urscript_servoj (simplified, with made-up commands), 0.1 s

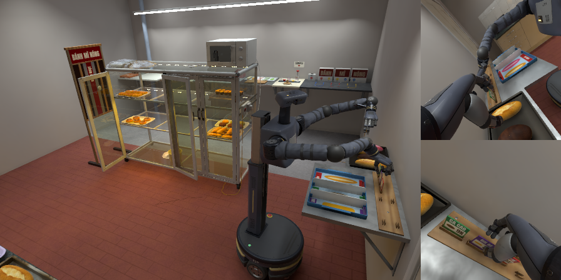R joints 98 -3 -100 71 60 -68 75, 629 128 81, 9 1 -100, 99 13 9, 25, tips 14 27 125, 23 67 125, 6 67 126, -10 40 66, -21 39 59. L joints 99 72 -77 74 138 -96 -67, 486 392 231, 4 -25 -97, -14 96 -26, 68, tips 15 -5 124, 24 -88 126, 6 -88 125, -10 -40 66, -21 -39 60. Torso joints 645. Base. Camera 564 -1518 959, -53 73 -42, 82 57 -5
right: servoj([1.7145, -0.0449, -1.7445, 1.2359, 1.0528, -1.1802, 1.3110])
right: rq_move(189)
right: set_thumb([0.014, 0.027, 0.125])
right: set_index([0.023, 0.067, 0.125])
right: set_middle([0.006, 0.067, 0.126])
right: set_ring([-0.010, 0.040, 0.066])
right: set_little([-0.021, 0.039, 0.059])
left: servoj([1.7278, 1.2521, -1.3385, 1.2895, 2.4014, -1.6690, -1.1654])
left: rq_move(75)
left: set_thumb([0.015, -0.005, 0.124])
left: set_index([0.024, -0.088, 0.126])
left: set_middle([0.006, -0.088, 0.125])
left: set_ring([-0.010, -0.040, 0.066])
left: set_little([-0.021, -0.039, 0.060])
set_torso([0.645])
set_base([0.000, 0.000, 0.0000])

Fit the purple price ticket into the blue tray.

right: servoj([1.6633, -0.0411, -1.7105, 1.2362, 0.9941, -1.1968, 1.3058])
left: set_index([0.024, -0.087, 0.126])
left: set_ring([-0.010, -0.039, 0.066])
set_base([0.000, 0.000, 0.0003])
